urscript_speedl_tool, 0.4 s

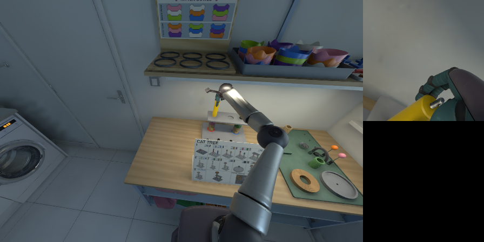R 273 541 770, 3 99 12, 23 -13 97, 28, tips 16 24 124, 24 67 125, 6 68 125, -10 43 56, -22 42 51. Base. Camera 862, 0 69 73, 100 0 0

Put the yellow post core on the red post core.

speedl(in_tool([0.002, -0.001, 0.001, -0.01, -0.17, 1.18]), a=5)
rq_move(220)
set_thumb([-0.006, -0.030, 0.012])
set_index([0.003, 0.014, 0.004])
set_middle([0.001, 0.016, 0.006])
set_ring([0.000, 0.000, 0.000])
set_little([0.000, 0.000, 0.000])
set_base([0.000, 0.000, 0.000])
